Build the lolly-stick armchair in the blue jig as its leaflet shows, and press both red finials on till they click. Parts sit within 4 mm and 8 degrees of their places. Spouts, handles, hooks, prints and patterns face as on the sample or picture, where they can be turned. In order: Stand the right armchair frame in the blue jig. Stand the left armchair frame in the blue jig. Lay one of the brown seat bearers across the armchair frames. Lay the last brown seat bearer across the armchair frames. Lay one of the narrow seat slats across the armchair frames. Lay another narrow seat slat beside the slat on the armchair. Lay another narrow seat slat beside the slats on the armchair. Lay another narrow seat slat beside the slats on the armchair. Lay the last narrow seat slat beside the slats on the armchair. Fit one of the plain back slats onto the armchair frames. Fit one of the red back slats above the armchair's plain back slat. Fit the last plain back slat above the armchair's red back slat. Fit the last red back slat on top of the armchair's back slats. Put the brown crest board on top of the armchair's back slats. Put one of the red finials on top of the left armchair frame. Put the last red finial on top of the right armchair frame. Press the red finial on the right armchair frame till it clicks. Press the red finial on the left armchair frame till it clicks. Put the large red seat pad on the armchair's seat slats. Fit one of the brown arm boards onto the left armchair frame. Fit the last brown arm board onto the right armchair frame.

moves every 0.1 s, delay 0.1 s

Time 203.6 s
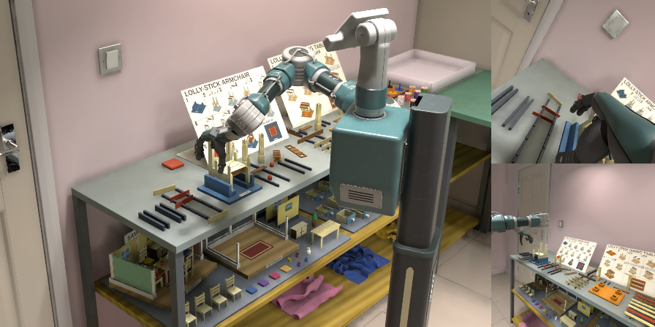C526 R477723707490599513431484570070t515505624i524588625m506592625r490540566l479539559e541665753

R472518518502504496500t500512500i500488500m500488500e490506493
R470520520502505495500t500510500i500488500m500488500
R469520521502504496500t500509500i500488500m500488500
R469520521502504496500t500509500i500489500m500488500
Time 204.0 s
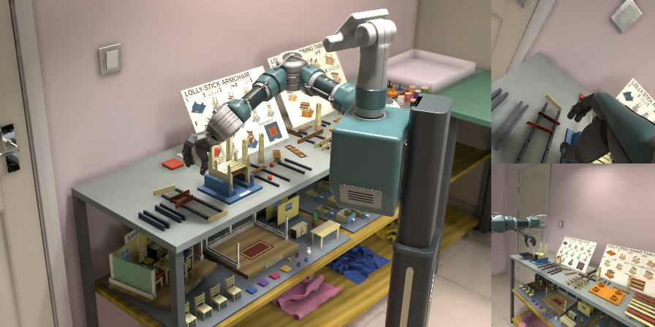C526 R465730715498599516434486574038t515521624i524572626m506576625r490540566l479539559e537668750

R468519521502505496500t500509500i500494500m500489500
R468520520501505496500t500503500i500497500m500495500e481511483
R470519519501504496500t500501500m500499500
R473517518502503496500t501504499i499497499m500498499
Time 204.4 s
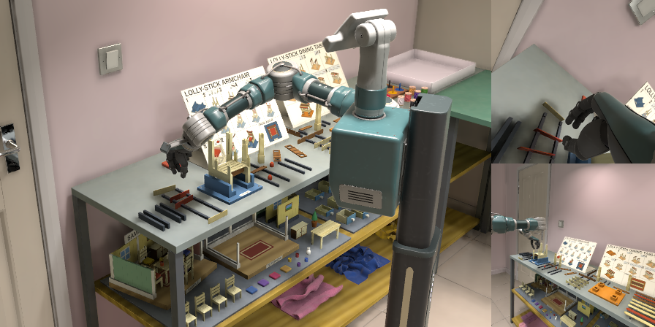C526 R452740724506598518439490578017t515530625i524562626m506563625r490540566l479539559e530673744

R478515516502503497500t500502500i500499500m500498500
R481513513501502498500t500503499i500498499m500498499
R487512508500502499500t501507498i500497499m500496499r500500498l500500498
R492511504501501499500t500499500i500501500m501500500r501500500l500500501
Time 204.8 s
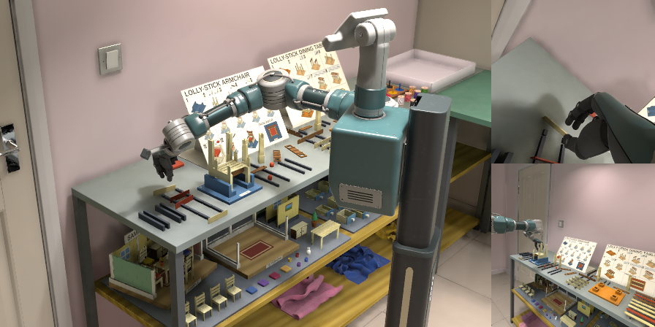C526 R442747732512597519442492581013t515533624i524560625m506561625r490540566l479539559e524678737

R497509501t500498501m500501501r500500501
R499507499m500502501r500500501l500500501
hold
hold
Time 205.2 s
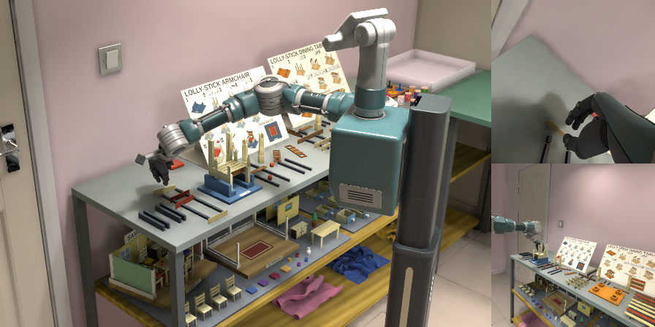C526 R440751733514597520442492581013t515533624i524561625m506561625r490540566l478539560e522681735

R501499499
hold
hold
R500501500
R499504500500501500500
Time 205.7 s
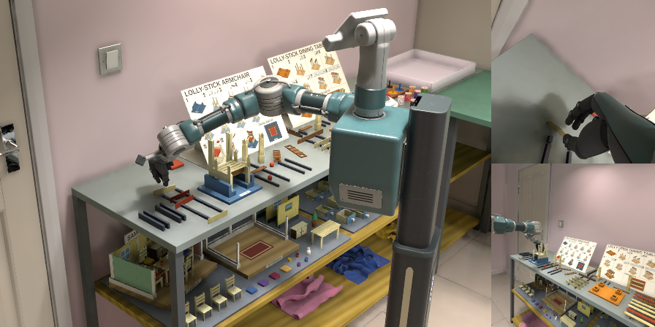C526 R440751733513597520442492581013t515533624i524561625m506561625r490540566l478539559e522681735

R498505500
R498505500500501500500
R499504500
R500504499e497501496
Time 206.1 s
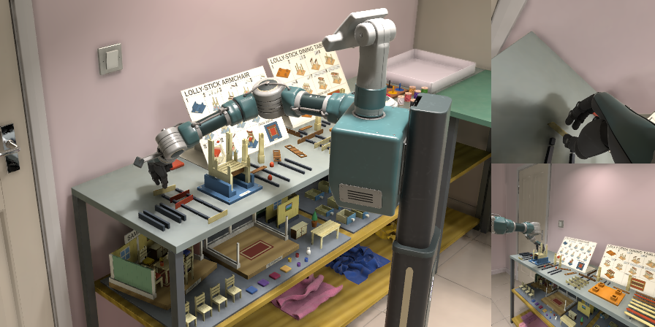C526 R439754734514597519443492582013t515533624i524561625m506561625r490540566l478539559e522683734

R501505499
R501505499
R501506499
R500505499
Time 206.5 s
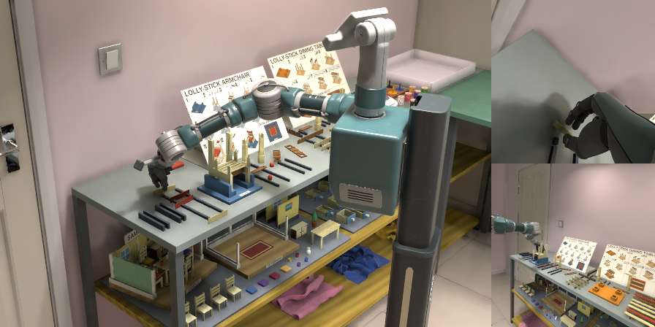C526 R439756734514597519443492582013t515533624i524561625m506561625r490540566l478539559e521683733

R501505499
R501505499
R501504499
R500502499
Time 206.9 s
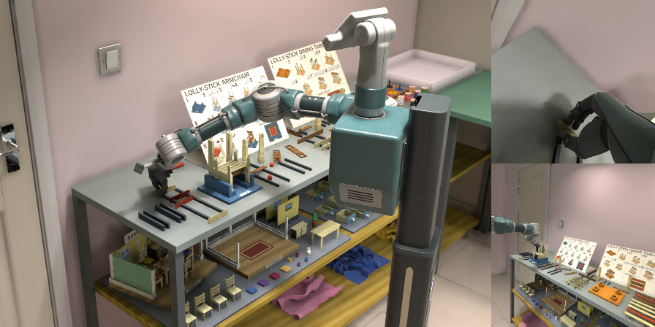C526 R439758734514597519443492582013t515533624i524561625m506561625r490540566l478539559e521685733

R500501499
R501502498t500499500
R501502498
R500502498
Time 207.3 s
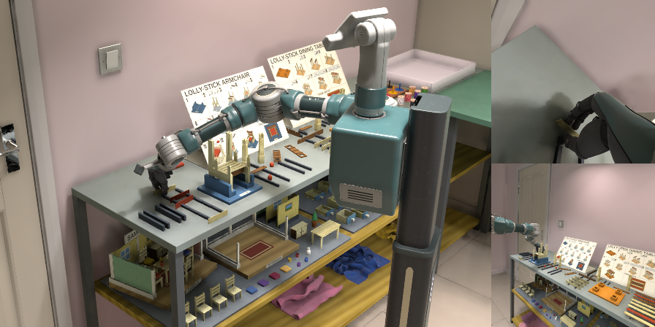C526 R439759734514597519443492582013t514533624i524561625m506561625r490540566l478539559e521685732

R501499499
R501499499
Rt502499501
hold
hold
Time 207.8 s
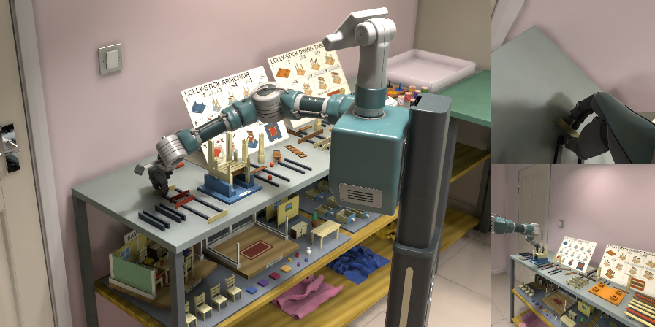C526 R439759734514597519443492582014t514532624i524561625m506561625r490540566l478539559e521686732

Rt502499500
Rt502503500i500498500m500497500
Rt501506500i500496500m500495500
R500499499i500496500m500495500
Rt501506500i500496500m500495500
R501499499t500505500i500496500m500495500
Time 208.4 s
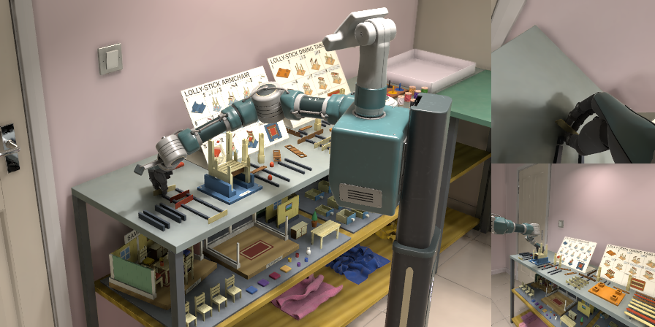C526 R439759734514597519443492582005t515537625i524558625m506557625r490540566l478539559e521686732

Rt500505500i500496500m500495500
Rt500501500i500495500m500499500
Rt501506498i499499499m500498498
Rt501512495i499497498m499495497r500500498l501500498
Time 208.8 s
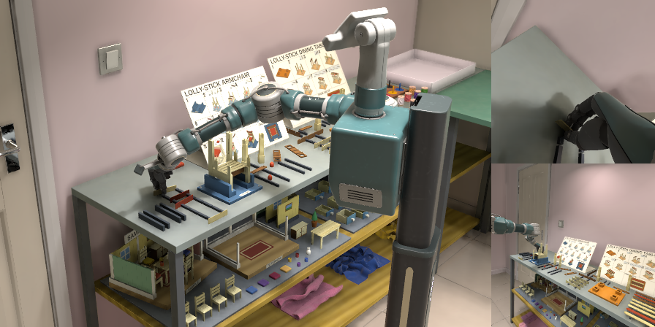C526 R439759734514597519443492582000t515539625i524554626m506554626r490540566l478539559e521686732

Rt502518493i498495497m499492496r500500497
Ri498493497r500500497l501500497
Rm500491496r500500497
R501494499r500500497l501500498
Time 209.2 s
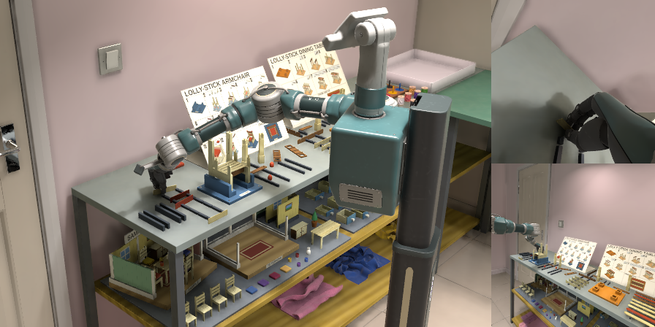C526 R439759734514597519443492582000t515542624i523555625m506554625r490540563l479539557e521686732

R501488499r500500497l500500498
R504478499r500500497l500500498
R509469499
R516460500501498501500r500501497l500501498
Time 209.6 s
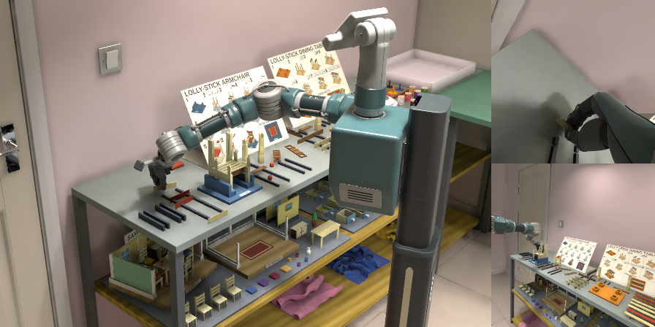C526 R439755734514597519443492582000t515542624i523554625m507553626r490540560l479540554e522683734

R522454501501497501500e518471522
R526450501501497501500e522469523
R527449500501497500500r499501499l500501498e522471520
R527450500501497500500e523473518
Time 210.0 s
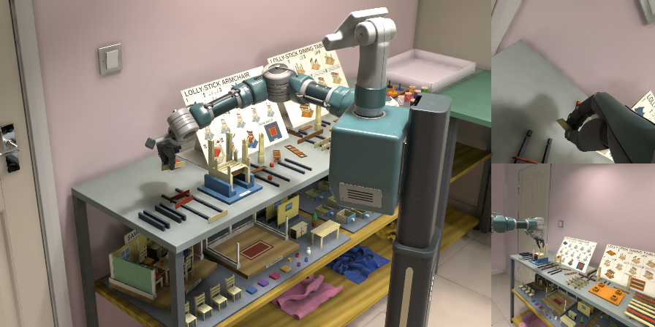C526 R447736735511597521441490580000t515542624i523554625m507553626r490541557l479541552e530671743

R527450501501497500500
R530453501501497500500t501515494r500502499
R535457501501496500500
R542466501502495501500
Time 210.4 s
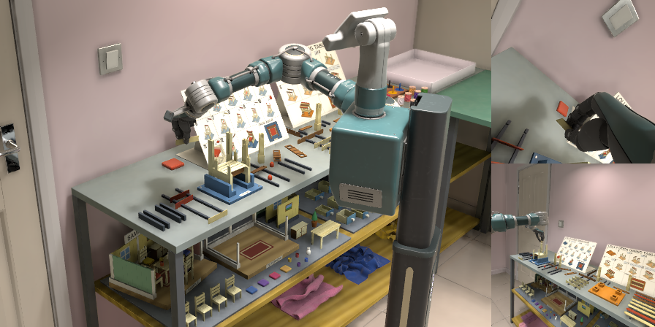C526 R459715736509597523437488577000t515542624i523554625m507553626r490542556l478541551e540661751

R548478502502494501500e542490522
R549495503502494501500e542498521
R545508502501495501500e539506519
R536516501501496500500e531510515
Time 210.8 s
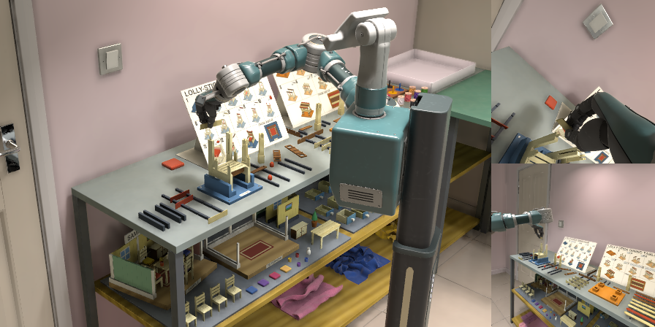C526 R478705738505596526431484571000t515542624i523554625m507553626r490543556l478541551e557657760

R528516500501497500500e525509511
R519512500501498500500
R512507499
R506504499500499500500
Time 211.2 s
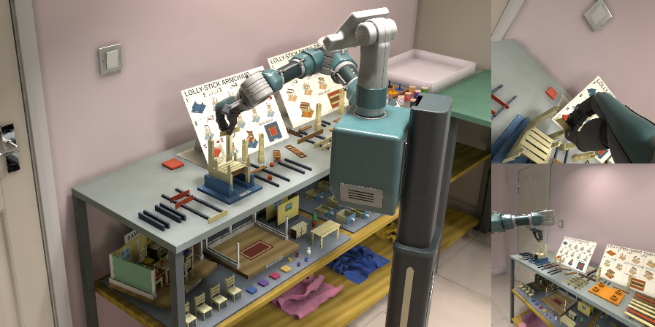C526 R490711738502596528428482567000t515542624i523554625m507553626r490543556l478541551e568660765

hold
hold
hold
R488499508503497502500
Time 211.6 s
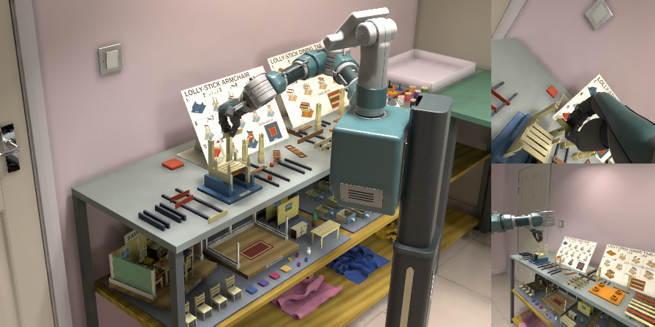C526 R492712739502596528427482566000t515542624i523554625m507553626r490543556l478541551e569661765

R477500517506495504500
R479501518506496504500t500515494i500494498m498491495
R486502512504498504500
R493503506
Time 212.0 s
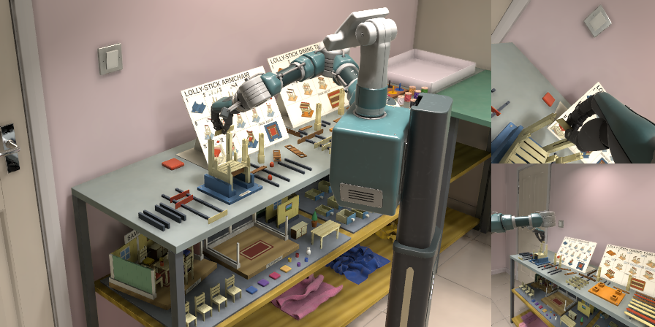C526 R485713744497594533425476562000t515542624i523554625m507553625r490543556l478541551e569662765

R497505502501500501500
R499506500
R499507500
R499507500
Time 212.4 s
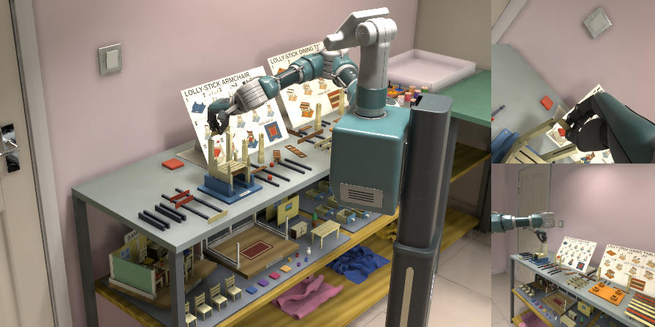C526 R482715747495594535425473561000t515542624i524555625m505553625r490543556l478541551e569664766

R499506499
R501503498
R504502496
R505503496e503499501
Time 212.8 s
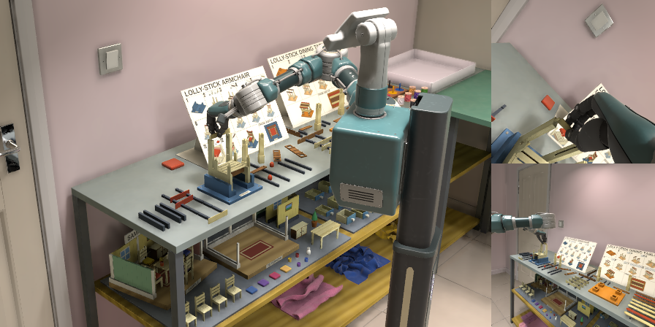C526 R482717747495594535425473561000t514542624i524555625m505553625r490543556l478541551e568665766

R505501497e502499500
R502499496e501497500
R500500495499500499500e498499499
R498500498498500498500
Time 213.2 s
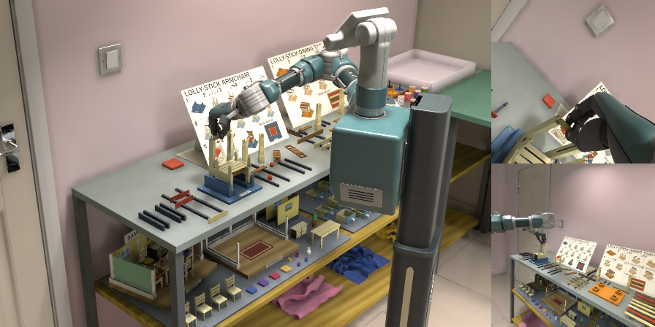C526 R483718746495594535425473561000t514542624i524555625m505553625r490543556l478541551e569664766

R497501502497500497500
R497502505495500494500
R497503503493500492500
R498501501495500494500
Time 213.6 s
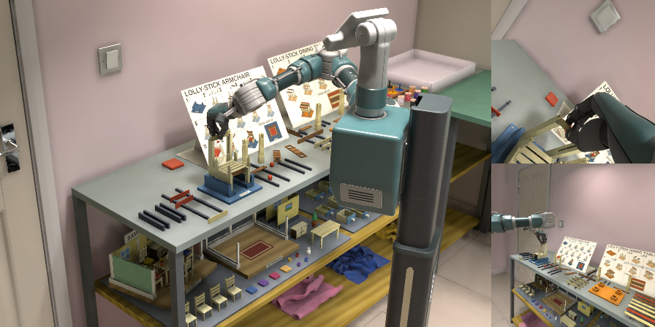C526 R482719747500595530424480562000t514542624i524555625m505553625r490543556l478541551e568664765

hold
hold
hold
R500503499499500499500
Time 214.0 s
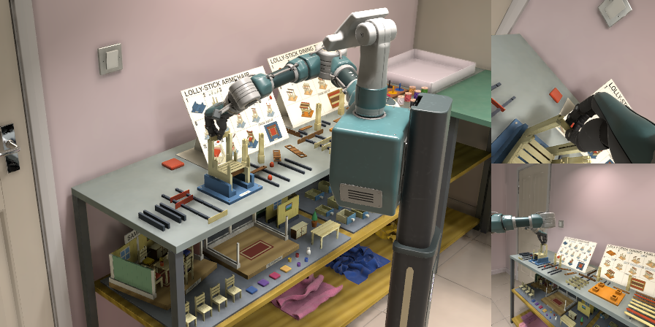C526 R482719747505596526423487563000t514542624i524555625m505553625r490543556l478541551e567664765

R500507499t502515494i498493497m500492496
R500512499499501499500
R500515499499501499500
R500520498
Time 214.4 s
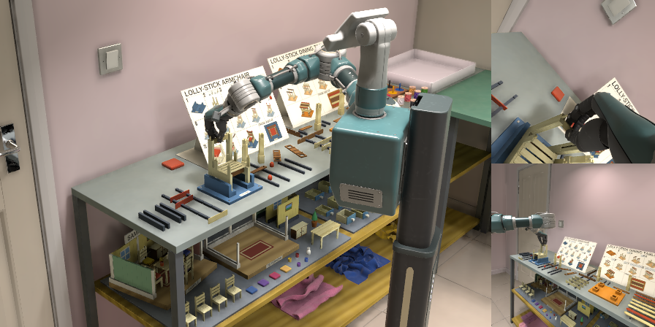C526 R482722747506597524423489563000t514542624i524554625m505553625r490543556l478541551e567665765

R501522498
R500521499e499505501
R500517499
R500511499
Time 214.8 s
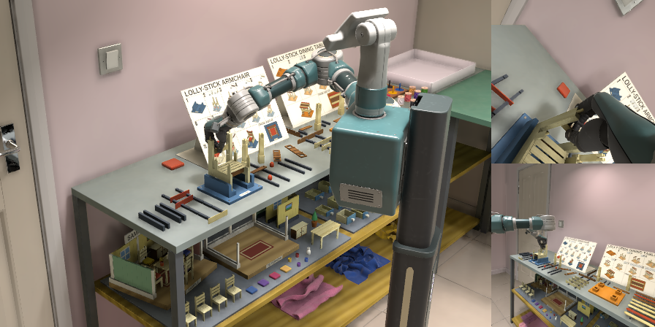C526 R482731747507597524423490563000t514542624i524554625m505553625r490543556l478541551e565668765

R501507498
R501503499
hold
hold
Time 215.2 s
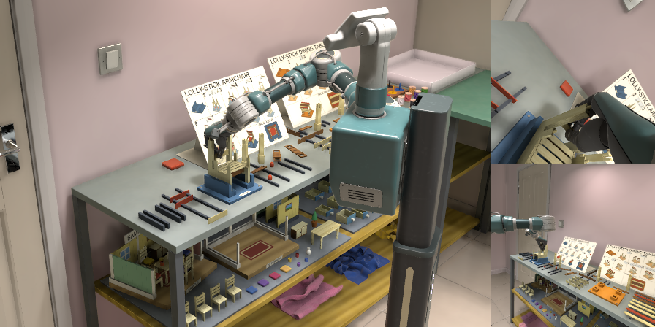C526 R482735747507597524423490563000t514542624i524554625m505553625r490543556l478541551e565669765

hold
Rt501508498i499496499m500496498
Rt500499500i500499500m500499500
Ri500501500m500501500
Rt500499500i500502500m500502500
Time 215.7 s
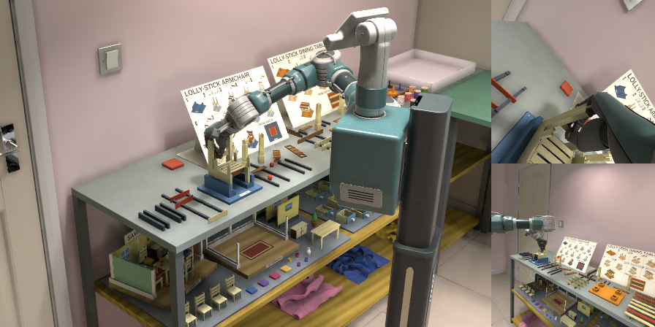C526 R482735747507597524423490563000t514540625i524555625m506554626r490543556l478541551e565669765

Rt500499500i500503500m500503500
Rt500498500i500503500m500503500
Rt500493500i500505500m500506500r500498503l500500502
Ri500503500r500497504l500499503
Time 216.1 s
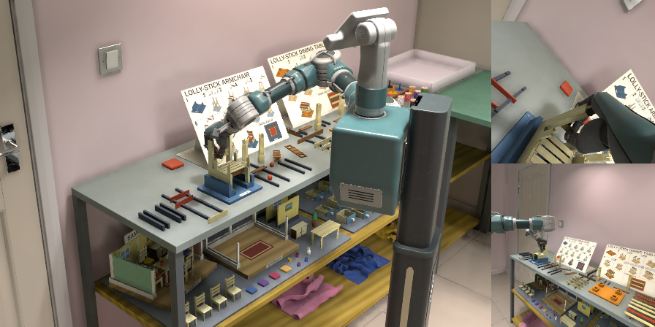C526 R482735747507597524423490564005t514538625i524558625m506557626r490543556l478541551e565669765

Rr500498506l501498506
Rt501498500l500499503
Ri499501500m501500500
R500499498r500500502l500500502
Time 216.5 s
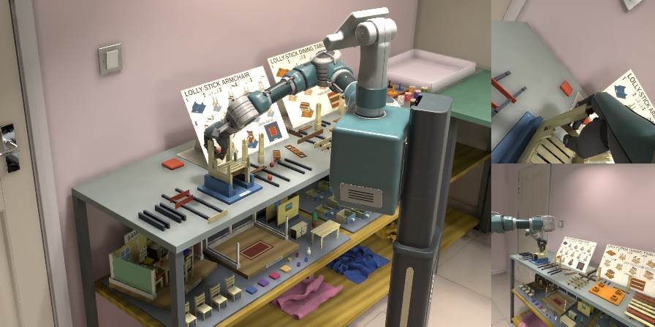C526 R482735747507597524423490564014t515532625i524561625m506562626r490540562l478540556e565669765

R500496498r500500502
R501492498r500500502
R501483499r500500502l501500502
R500473498r500500502
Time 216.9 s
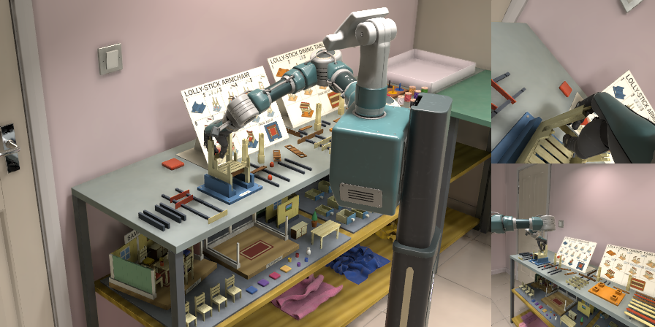C526 R482733747507597524423490564014t515532625i523561625m507561626r490540564l478540558e565669765

R499464496
R497458494e501484498
R493461489500499501500e495482495
R487471482499499501500
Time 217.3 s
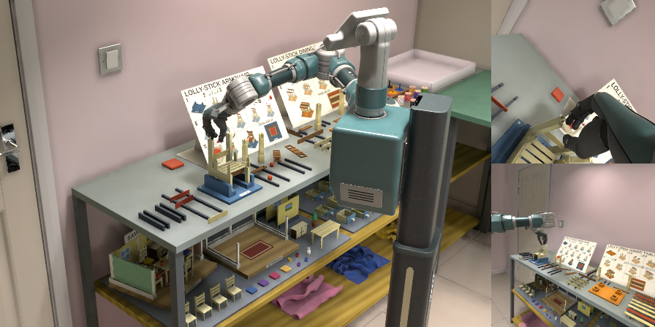C526 R481717746507597524423490563014t515532625i523561625m507561626r490540566l479540559e566664765

R481487475499500501500
R475505469499500501500
R474522467499499502500
R476535470e467512485
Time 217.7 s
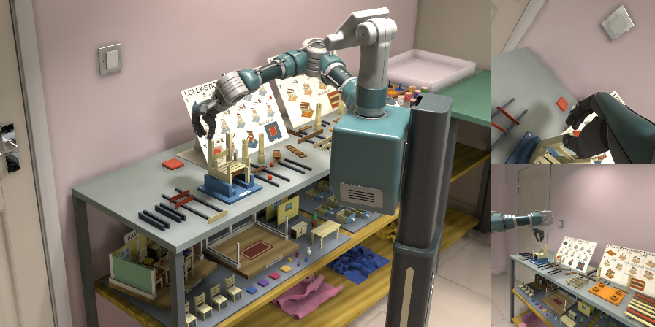C526 R471715735505597522423490563014t515532625i523561625m507561626r490540566l479540559e556660760

R480543474499500502500e469518485
R481546475499500502500e471522485
R482545476499499502500e473524484
R483542478e476523484
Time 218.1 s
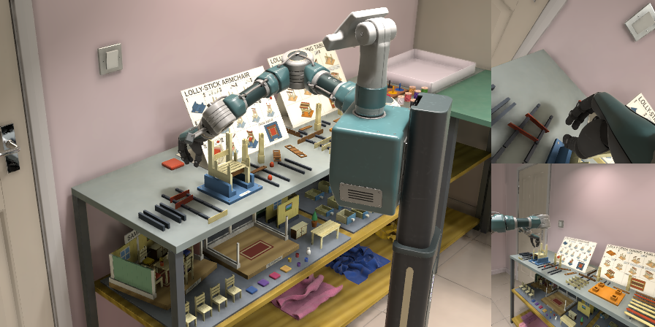C526 R462733724503598521423489563014t515532625i523561625m507561626r490540566l479540559e542667754

R486536481e480521485
R489530485500500502500e485518488
R494523491
R498515496
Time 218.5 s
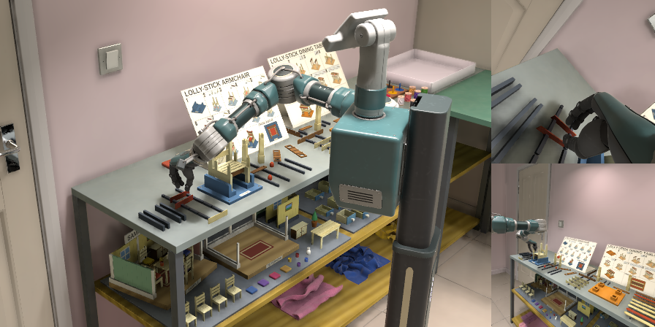C526 R456748717501598521423488562014t515532625i523561625m507561626r490540566l479540559e533676747

R500509498
R500503499
hold
hold
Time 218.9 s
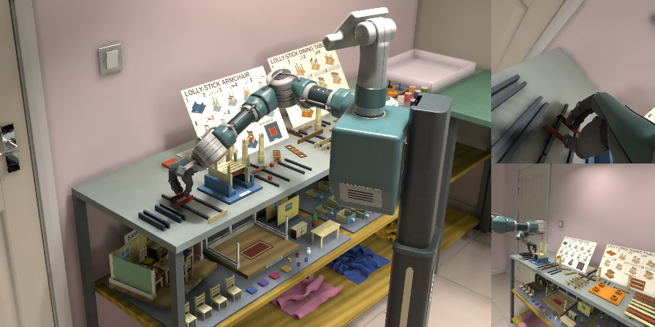C526 R456752717501598521423487562014t515532625i523561625m507561626r490540566l479540559e532679746

hold
R501500498499499500500
R501502498
R501504498499498500500
R501505497499498500500
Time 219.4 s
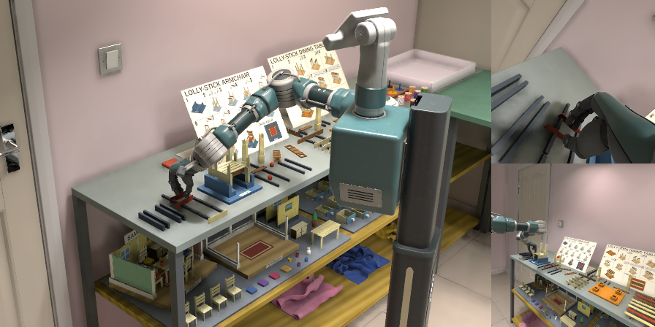C526 R456752716500598519422488562014t515532625i523561625m507561626r490540566l479540559e532679746

R501505497499498500500
R500505498499499500500
R500505499
R500506499
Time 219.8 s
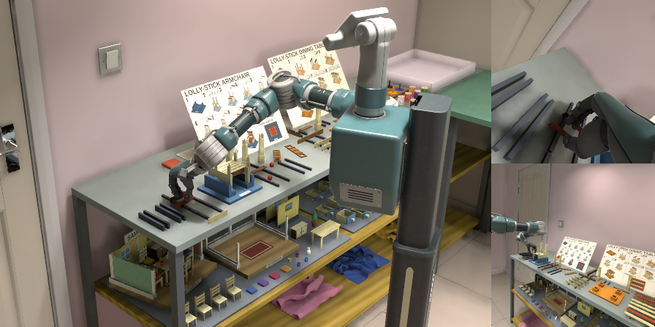C526 R456755716500598518421489560014t515532625i523561625m507561626r490540566l479540559e533680747

R501506498
R501505498
R501505499
R500505499
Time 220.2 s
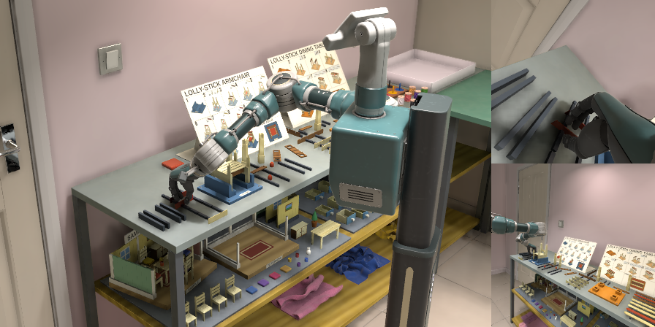C526 R456757716500598518421489560014t515532625i523561625m507561626r490540566l479540559e533682746

R500504499
R501499499
Ri501501501
hold
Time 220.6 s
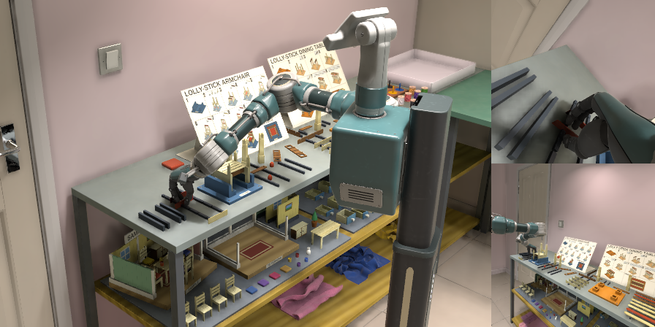C526 R456758716500598518421489560014t515532625i523561625m507561626r490540566l479540559e533683746

hold
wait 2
Rt500505500i500495500m500495500
Rt500506500i500494500m500494500
Rt500506500i500493500m500494500
